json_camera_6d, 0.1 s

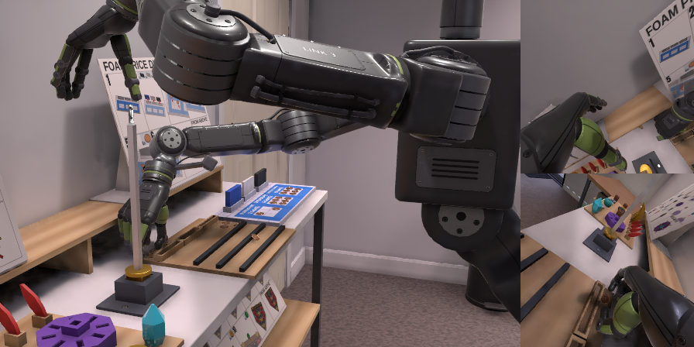R -208 156 1044, 0 97 23, -34 21 -92, 18, tips 17 24 106, 17 70 108, 7 44 74, -10 40 66, -21 39 59. L -253 -131 882, 0 97 22, 95 7 -30, 96, tips 15 12 123, 21 -106 124, 4 -106 125, -13 -107 122, -28 -104 102. Base. Camera 395, 1 -97 -22
{"right": {"position": [-0.208, 0.156, 1.044], "rotation": [0.941, 0.079, -0.330, -0.339, 0.212, -0.917], "gripper": 0.018, "thumb": [0.017, 0.024, 0.106], "index": [0.017, 0.070, 0.108], "middle": [0.007, 0.044, 0.074], "ring": [-0.010, 0.040, 0.066], "little": [-0.021, 0.039, 0.059]}, "left": {"position": [-0.253, -0.131, 0.882], "rotation": [0.311, -0.212, 0.927, 0.951, 0.071, -0.302], "gripper": 0.096, "thumb": [0.015, 0.012, 0.123], "index": [0.021, -0.106, 0.124], "middle": [0.004, -0.106, 0.125], "ring": [-0.013, -0.107, 0.122], "little": [-0.028, -0.104, 0.102]}, "base": [0.000, 0.000, 0.000]}

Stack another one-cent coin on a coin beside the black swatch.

{"right": {"position": [-0.209, 0.158, 1.043], "rotation": [0.941, 0.079, -0.329, -0.339, 0.212, -0.917], "gripper": 0.017, "thumb": [0.017, 0.026, 0.106], "index": [0.017, 0.067, 0.107], "middle": [0.007, 0.044, 0.074], "ring": [-0.010, 0.040, 0.066], "little": [-0.021, 0.039, 0.059]}, "left": {"position": [-0.253, -0.131, 0.882], "rotation": [0.311, -0.211, 0.927, 0.951, 0.071, -0.302], "gripper": 0.096, "thumb": [0.015, 0.012, 0.123], "index": [0.021, -0.106, 0.124], "middle": [0.004, -0.106, 0.125], "ring": [-0.013, -0.107, 0.122], "little": [-0.028, -0.104, 0.102]}, "base": [0.000, 0.000, 0.000]}
